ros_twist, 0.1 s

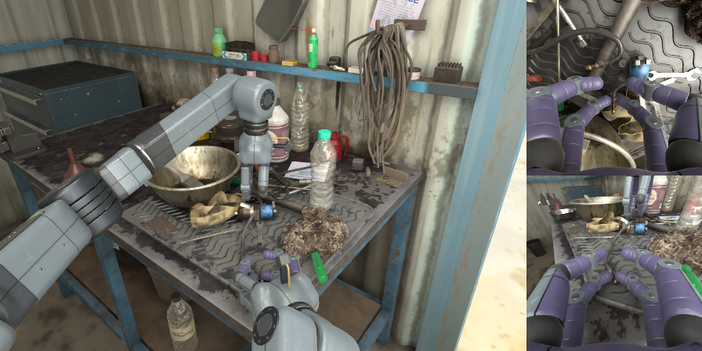R 423 580 34, -26 93 -25, 97 26 -2, 22, tips 22 -20 176, 22 21 176, -22 10 176, -22 -13 177. L 433 852 54, -5 7 -100, -14 -99 -6, 31, tips 22 25 156, 22 -25 156, -22 -14 177, -22 13 177. Camera 404 23 539, 5 88 -47, 100 -8 -4

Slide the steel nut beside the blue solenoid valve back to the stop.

right_twist: {linear: {x: 0.000, y: 0.000, z: 0.000}, angular: {x: 0.00, y: 0.00, z: 0.00}}
right_gripper: {position: 0.022}
right_thumb: {thumb_x: 0.000, thumb_y: 0.000, thumb_z: 0.000}
right_index: {index_x: 0.000, index_y: 0.000, index_z: 0.000}
right_middle: {middle_x: 0.000, middle_y: 0.000, middle_z: 0.000}
right_ring: {ring_x: 0.000, ring_y: 0.000, ring_z: 0.000}
left_twist: {linear: {x: 0.000, y: 0.000, z: 0.000}, angular: {x: 0.00, y: 0.00, z: 0.00}}
left_gripper: {position: 0.031}
left_thumb: {thumb_x: 0.000, thumb_y: 0.000, thumb_z: 0.000}
left_index: {index_x: 0.000, index_y: 0.000, index_z: 0.000}
left_middle: {middle_x: 0.000, middle_y: 0.000, middle_z: 0.000}
left_ring: {ring_x: 0.000, ring_y: 0.000, ring_z: 0.000}
